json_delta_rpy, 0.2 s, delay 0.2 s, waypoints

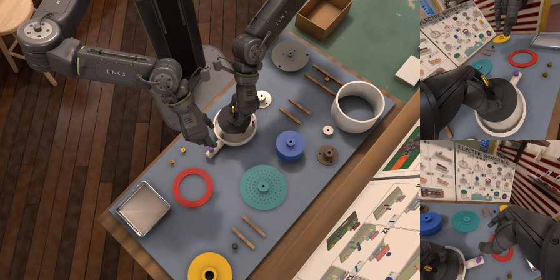R 624 -119 1039, 11 35 -93, 95 -30 0, 24, tips 12 14 104, 12 65 105, 6 36 63, -8 34 55, -18 33 50. L 565 -30 950, -9 -36 -93, -99 17 3, 20, tips 14 -18 104, 13 -62 105, 5 -38 53, -8 -36 47, -18 -35 43. Base. Camera 983 -206 1904, -37 8 -92, 45 89 -11

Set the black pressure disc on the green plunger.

{"right": {"position": {"x": -0.1, "y": 0.0, "z": 0.1}, "thumb": {"thumb_x": -0.2, "thumb_y": -0.6, "thumb_z": -0.1}, "index": {"index_x": 0.0, "index_y": 0.1, "index_z": 0.0}, "middle": {"middle_x": 0.0, "middle_y": 0.0, "middle_z": 0.1}, "ring": {"ring_x": -0.1, "ring_y": 0.2, "ring_z": -0.6}, "little": {"little_x": -0.6, "little_y": 0.6, "little_z": -0.5}}, "left": {"position": {"x": -0.3, "y": 0.1, "z": -37.0}, "rotation": {"roll": 0.0, "pitch": -0.1, "yaw": 0.0}, "grip": 0.06, "thumb": {"thumb_x": 1.0, "thumb_y": -11.9, "thumb_z": -2.7}, "index": {"index_x": 1.0, "index_y": 12.0, "index_z": -2.2}, "middle": {"middle_x": 0.0, "middle_y": 0.0, "middle_z": -0.1}, "ring": {"ring_x": -0.2, "ring_y": 0.2, "ring_z": -0.1}, "little": {"little_x": 0.3, "little_y": 0.0, "little_z": -0.1}}, "base": {"forward": -0.3, "left": 0.2, "turn_left": 0.0}}
